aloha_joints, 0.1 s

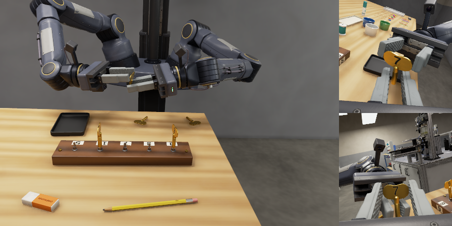R joints 21 66 24 69 66 67 55, 635 -32 151, 20 97 14, 97 -19 -12, 39. L joints 35 92 86 72 -41 46 126, 630 -23 118, 19 -96 -20, -94 -23 23, 16. Torso joints 449. Camera 1334 72 356, -91 2 -41, 0 100 7
[0.604, 1.606, 1.497, 1.254, -0.710, 0.799, 2.200, 0.15, 0.360, 1.146, 0.421, 1.210, 1.144, 1.162, 0.951, 0.35, 0.449]

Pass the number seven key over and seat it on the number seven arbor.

[0.603, 1.606, 1.498, 1.254, -0.710, 0.799, 2.200, 0.00, 0.360, 1.146, 0.421, 1.210, 1.144, 1.162, 0.951, 0.26, 0.449]
